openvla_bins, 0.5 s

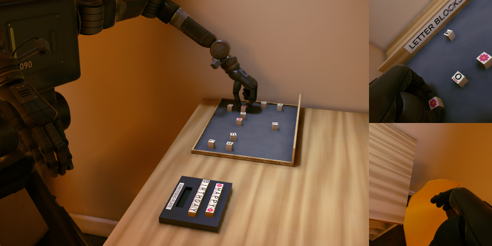R -252 58 789, 0 91 41, 81 24 -54, 96, tips 15 -12 123, 21 106 124, 4 106 125, -13 107 122, -28 104 102. L 217 -62 1592, 0 92 40, -92 -16 37, 6, tips 15 -31 125, 16 -61 126, 7 -43 74, -10 -40 66, -22 -40 59. Base. Camera 619, 0 -91 -41

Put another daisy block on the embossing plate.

128 128 128 128 128 128 255 128 128 128 128 128 128 128 128 128 128 128 128 128 128 128 124 116 111 128 127 128 0 129 118 124 129 136 124 128 128 125 128 128 126 129 128 126 128 128 128
